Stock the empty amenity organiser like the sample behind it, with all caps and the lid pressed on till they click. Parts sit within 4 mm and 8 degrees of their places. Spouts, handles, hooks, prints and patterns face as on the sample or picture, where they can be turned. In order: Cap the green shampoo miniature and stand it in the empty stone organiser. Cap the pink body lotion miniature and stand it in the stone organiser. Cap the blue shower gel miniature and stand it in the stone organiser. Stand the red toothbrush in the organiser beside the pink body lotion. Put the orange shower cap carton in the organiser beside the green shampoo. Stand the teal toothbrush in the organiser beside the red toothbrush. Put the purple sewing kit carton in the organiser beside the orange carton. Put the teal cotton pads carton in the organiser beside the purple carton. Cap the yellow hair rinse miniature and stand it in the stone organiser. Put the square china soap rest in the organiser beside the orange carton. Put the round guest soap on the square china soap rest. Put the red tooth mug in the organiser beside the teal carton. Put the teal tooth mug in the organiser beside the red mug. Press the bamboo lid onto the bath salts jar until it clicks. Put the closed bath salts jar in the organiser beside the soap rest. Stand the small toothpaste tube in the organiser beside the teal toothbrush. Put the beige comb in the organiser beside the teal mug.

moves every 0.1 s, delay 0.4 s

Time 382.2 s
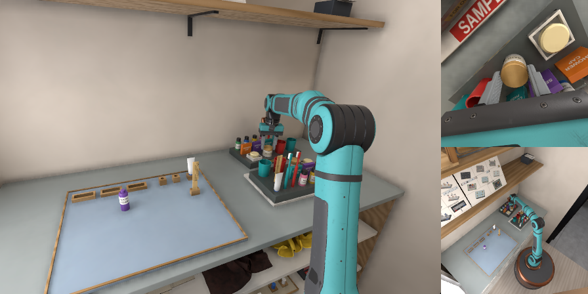C525 R567625516500600501400500497056

R492465494500503500500
R481460488500507500500
R468463480500512500494
R454473473500517500500
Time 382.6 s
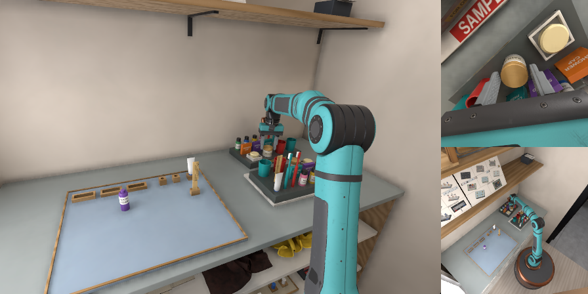C525 R567624516500600501400500497054

R446483468500520500500
R441490465500522500500
R439495465500523500489
R438495464500523500500
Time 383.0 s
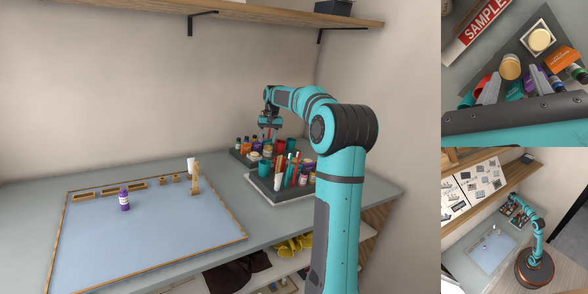C525 R560612512500600501400500506048

R438496465500523500500
R438496465500523500500
R439497465500523501490
R439498465500523501500
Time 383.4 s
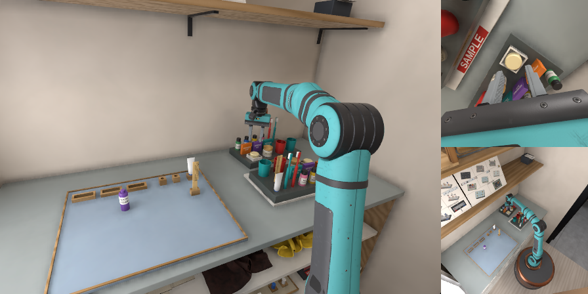C525 R542609501501600501405501530037

R439497464500523501500
R439497464499523501500
R439498464499523501500
R440498464499522501500
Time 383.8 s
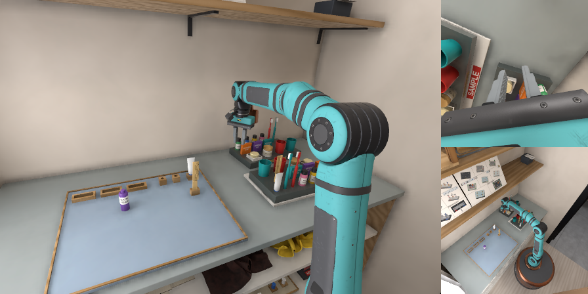C525 R525609491501600501414501551027

R440497465500521501500
R442496466500519501500
R446497468500518501500
R453500472500515501500
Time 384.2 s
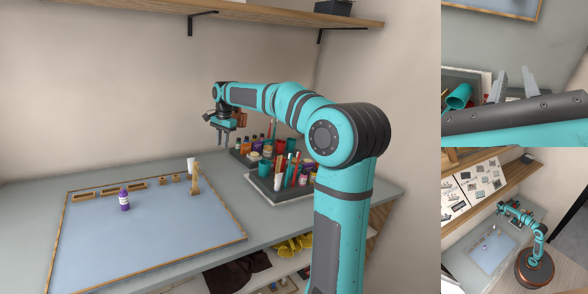C525 R503608478501600500432500573027

R462503478500513501500
R474507485500509500500
R485509491
R494508495
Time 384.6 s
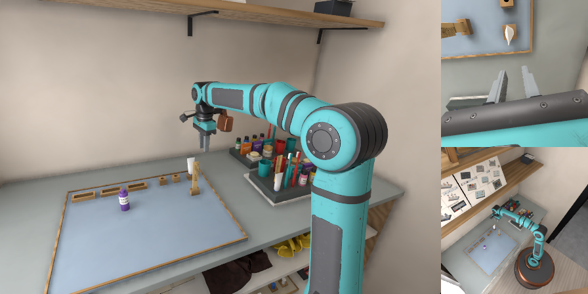C525 R484608467501600500450500586027

R499504498
hold
hold
hold
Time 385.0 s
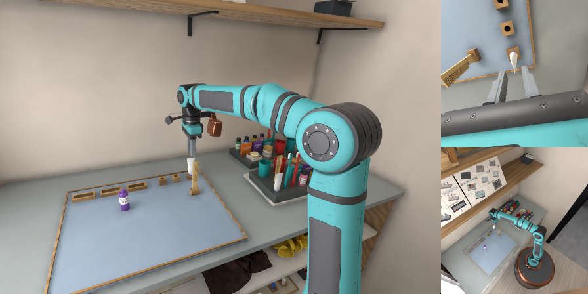C525 R475610462501600501459500591027

hold
R502499500
R503499500
hold
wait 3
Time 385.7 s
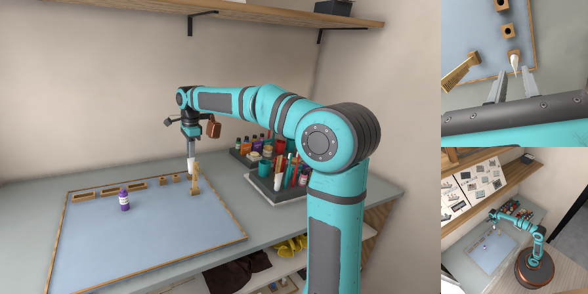C525 R475611462501600500459500591027

R501504499500501501500
R501510499
R501519499
R501526499
R501527499
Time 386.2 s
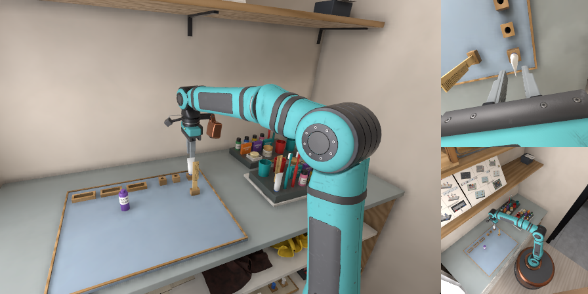C525 R476611462501600500459500591027

R501525499
R501518499
R501513499
hold
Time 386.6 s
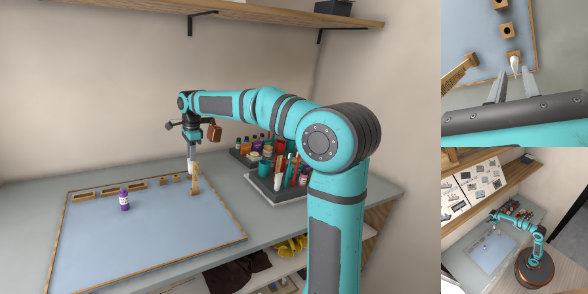C525 R476617462500600500459500591027

hold
hold
R500499500500500500483
hold
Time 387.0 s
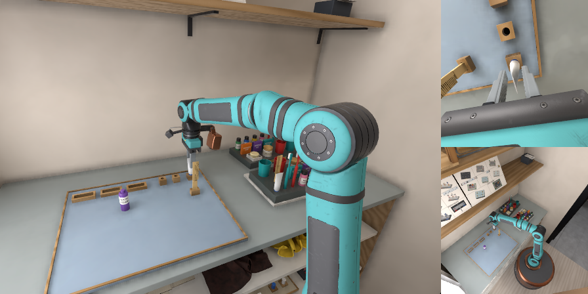C525 R476624462500600500459500591027

hold
hold
R501498499
R501492499
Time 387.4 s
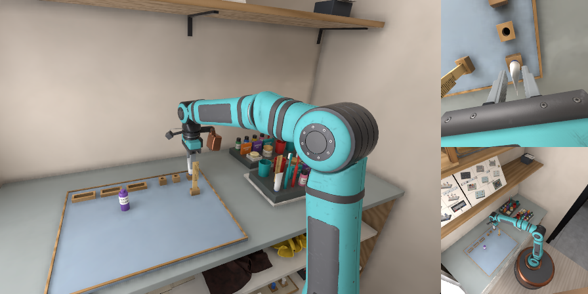C525 R476624462500600500459500591014

R502484500
R504474501
R508467504
R521465511
R536466519
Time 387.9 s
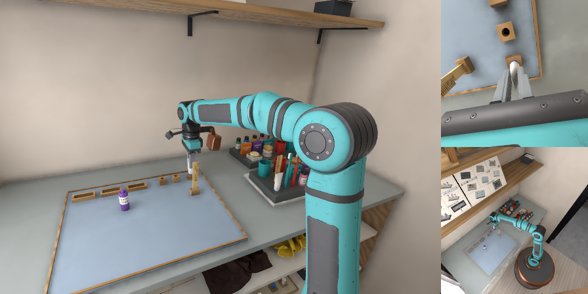C525 R476624462500600500459500591013

R551473526
R559479531
R563486533
R564490534500499500500
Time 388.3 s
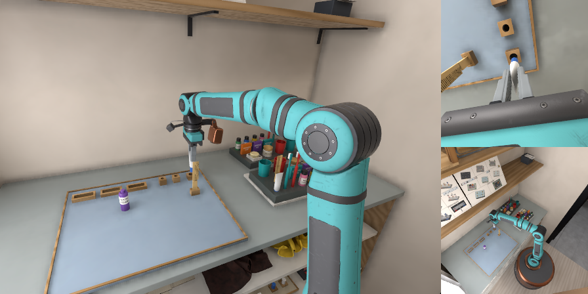C525 R478615463500600500459500591013

R564493535
R564494535
R564494536
R564494536
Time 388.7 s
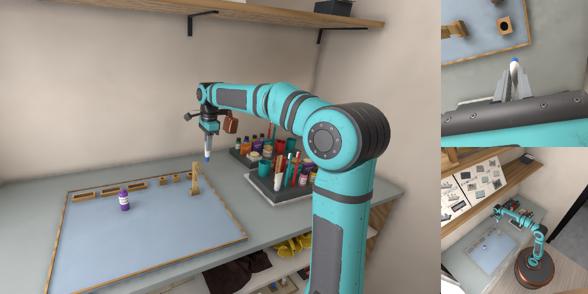C525 R497608474500600500459500591013

R563494537
R562494538
R561494539
R561493539
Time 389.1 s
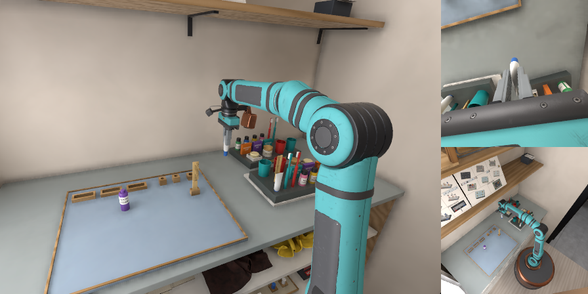C525 R515606485499600500459500591013

R560493540
R560493540
R559493541
R559493542500499499500
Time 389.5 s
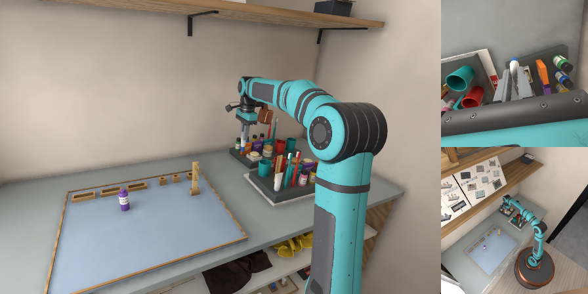C525 R537604499499600500458500591012

R559493542
R558494542
R558495542
R557497542
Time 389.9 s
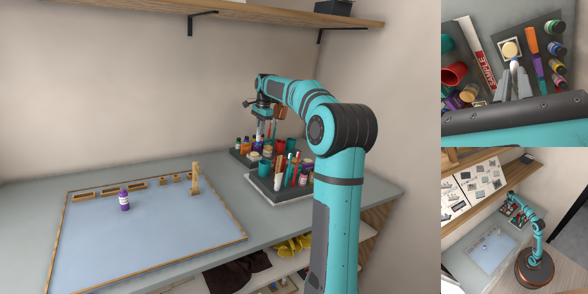C525 R554602512499600500459500591012

R556499544501499500500
R554503546501498500500
R546509550501497500500
R535516553500497499500
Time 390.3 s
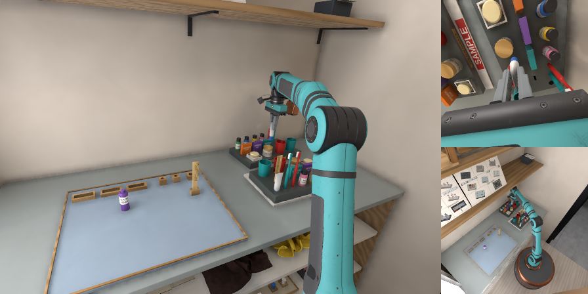C525 R575601528500600499458500591012

R516523554500496499500
R501528551500495499500
R492530542
R490528531501497500500
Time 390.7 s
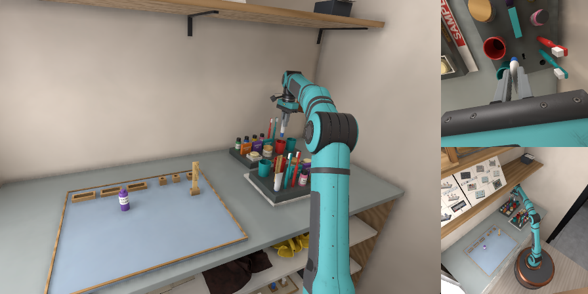C525 R590601541499600500456500590012

R493523518
R495516508
R497509502500499500500
hold
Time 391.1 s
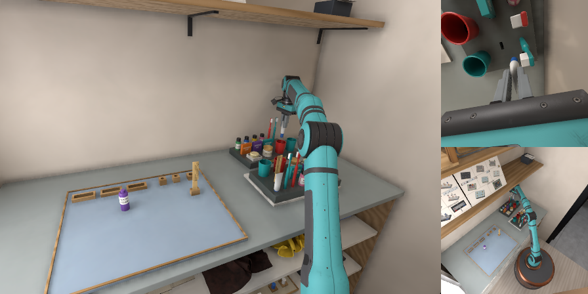C525 R593612560500600499451501587012

hold
hold
R500498499
hold
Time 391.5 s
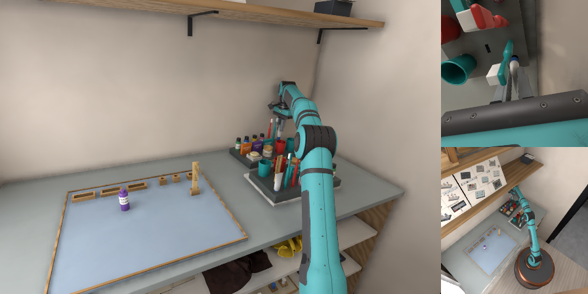C525 R591617564500600500450500587012

R500499499
R499502499501500499500
R499504499
R498505499
R499506499501500499500
R499506499
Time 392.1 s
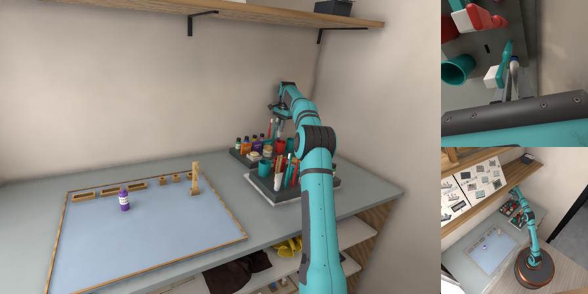C525 R591618564500600500450500587012

R500505498
R500505498
R500505499
R500505499
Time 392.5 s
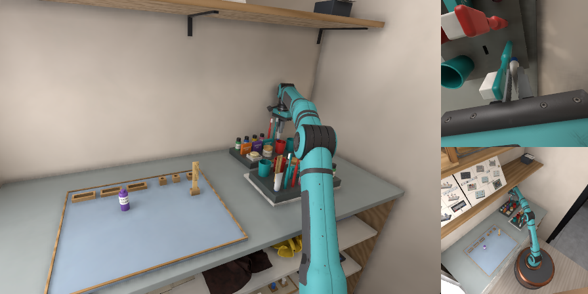C525 R591620564501600501450500587012

R499505499
R499505499
R500504498
R500503498
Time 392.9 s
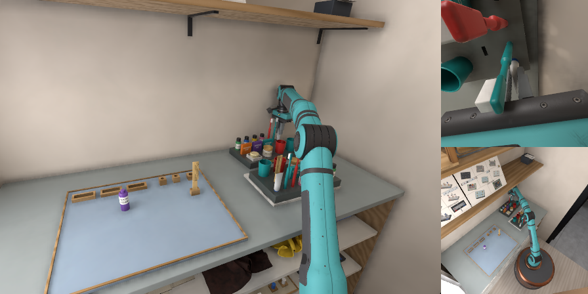C525 R591622564501600501450500587012

R500503499
R500498499
hold
hold
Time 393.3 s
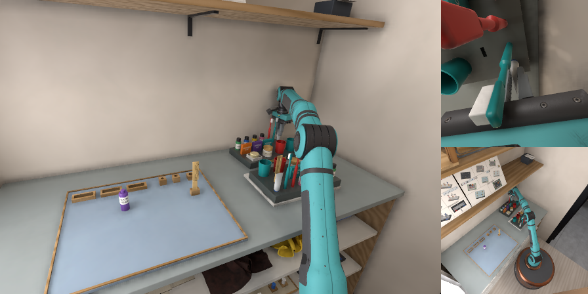C525 R591623564501600501450500587012

hold
hold
hold
R499499499500500500509
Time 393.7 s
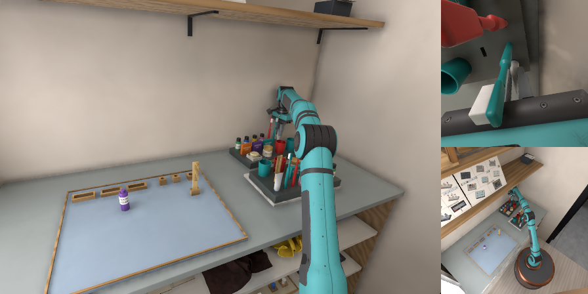C525 R591623564501600501450500587012

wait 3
R500495498
R500489498
R500479498
R499469499
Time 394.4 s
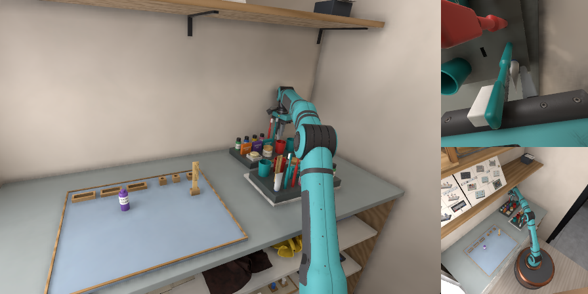C525 R591624564501600501450500587021

R500464495
R502466485500501500500
R504473470500502500500
R508481453500503500500
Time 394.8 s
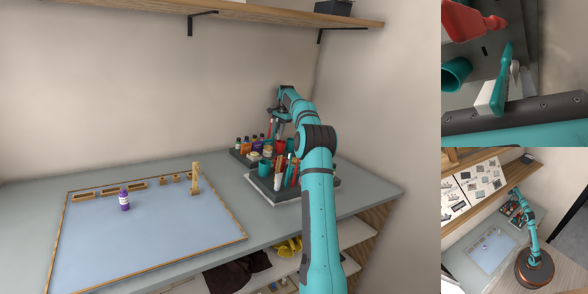C525 R591620564501600500450500587021

R509488439500503500500
R509493431500503500500
R505496428500503500500
R497496428500503500500
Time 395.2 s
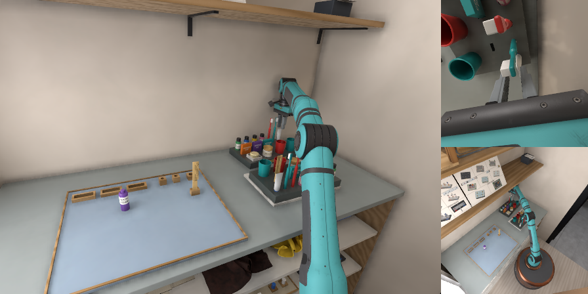C525 R592611559501600500451500587021

R487494430500503500500
R476490433500503500500
R466488437
R459486442500502500500
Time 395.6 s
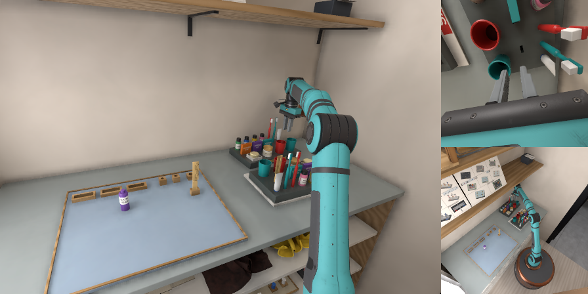C525 R595609540501600501454500589021

R453485446
R449485449
R447486451499501500500
R446487453
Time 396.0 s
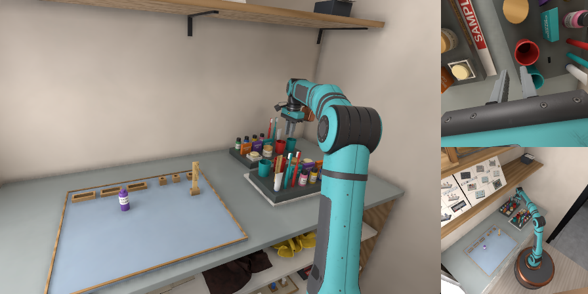C525 R588606516501600501457500590021

R445488453
R444490454500500501500
R443491454500499501497
R442493455
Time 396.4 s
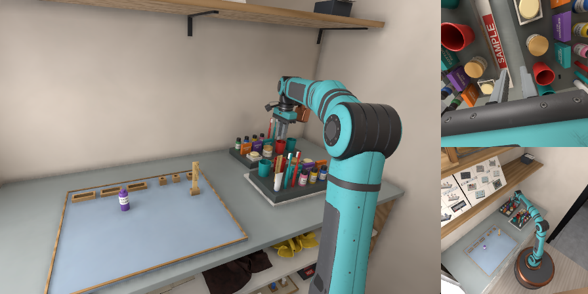C525 R572602500501600501458500591021

R442494456
R441495456500499501500
R441495457
R441495458
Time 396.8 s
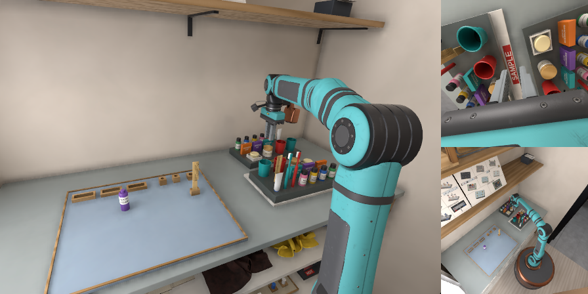C525 R555599485501600501458500591018

R440496459
R440497459
R439497460
R439497460
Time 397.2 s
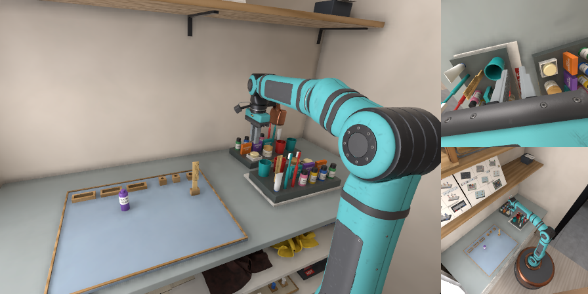C525 R536598471501600501457500590018

R439497461
R438499462499501501500
R439499463
R442501465
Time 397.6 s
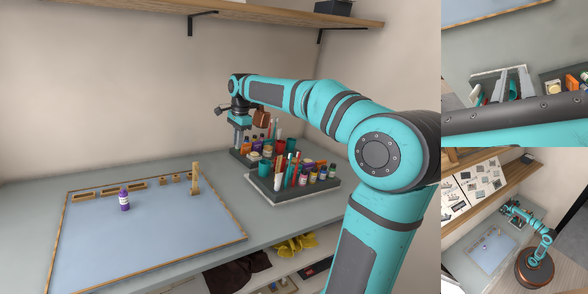C525 R519597459501600501457499590018

R448502468
R456504473
R467506480500501501500
R479508488
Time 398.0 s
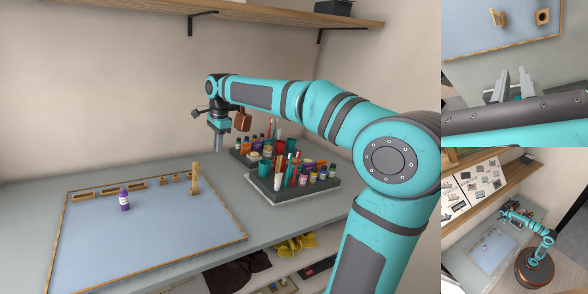C525 R497597445501600501458500591018

R490507493
R497504497
hold
hold
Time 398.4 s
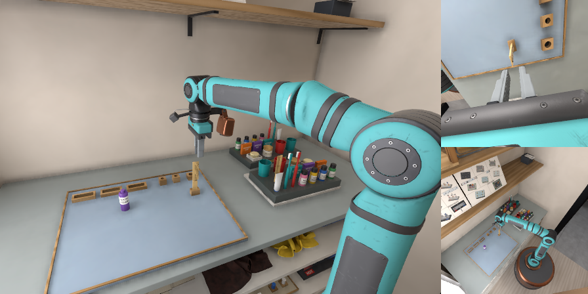C525 R484599436500600501459500591018

R501504499
R502509499499500500500
R502518499
R502524499
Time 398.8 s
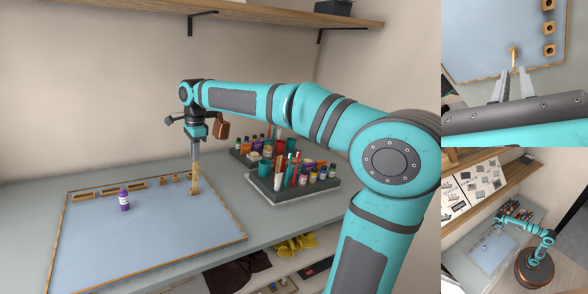C525 R482600435500600500459500591018

R501525499
R501522499
R501516499
R501511499
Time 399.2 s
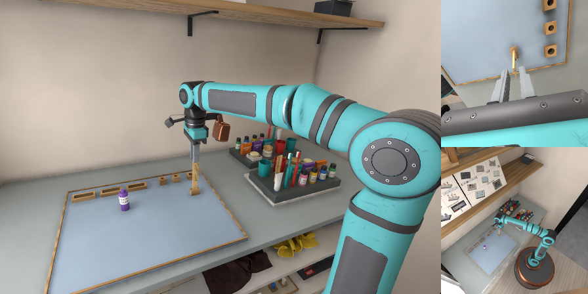C525 R482604435500600500459500591018

hold
hold
hold
R501499500500500500482
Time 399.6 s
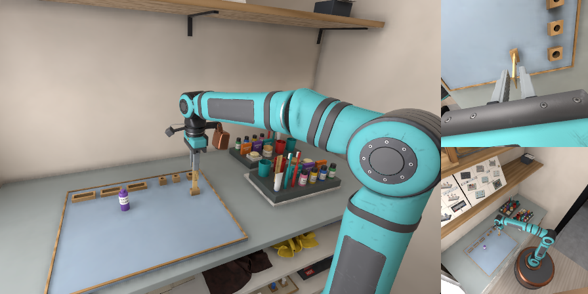C525 R482611435500600499459501591018

hold
hold
hold
R501498499
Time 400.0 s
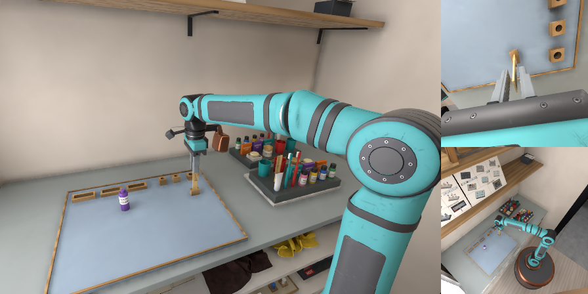C525 R482612435500600499459500591018

R501492499
R501485499
R501474500
R502467501
R509459508
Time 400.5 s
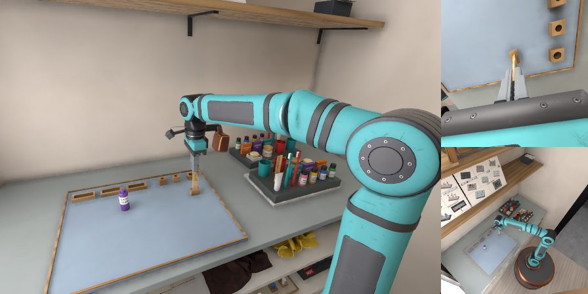C525 R482612435500600499459501591003

R517457517500499500500
R529462530
R539472540500498500500
R546484547501498500500
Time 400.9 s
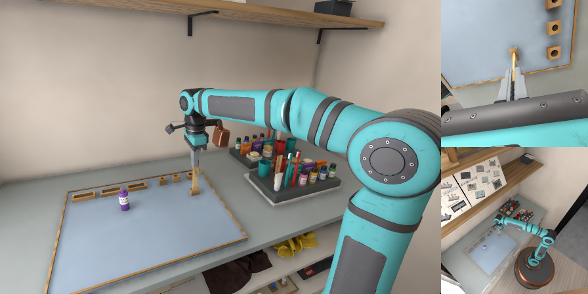C525 R483605435500600499459501591003

R550491550501497500500
R550495552
R550497553500498499500
R550496553500498499500
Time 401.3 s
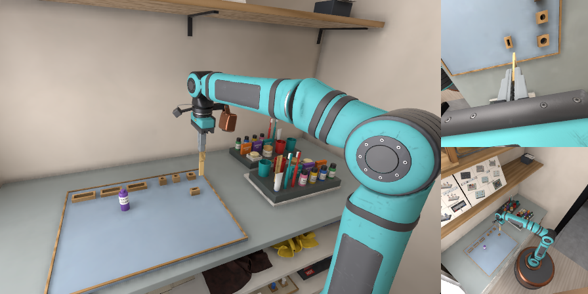C525 R491593445500600499458501591003

R550496552
R551495552501498500500
R551495552501498500500
R550495552
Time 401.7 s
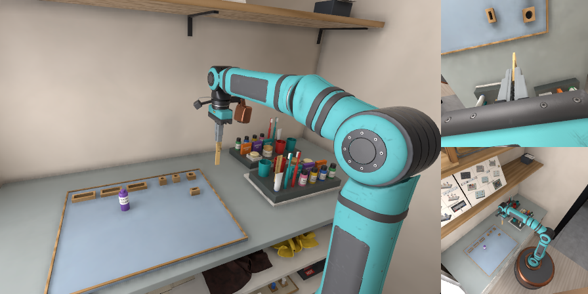C525 R507592462500600499455501589003

R550495552501498499500
R550495552
R550495551
R550495551500499500500
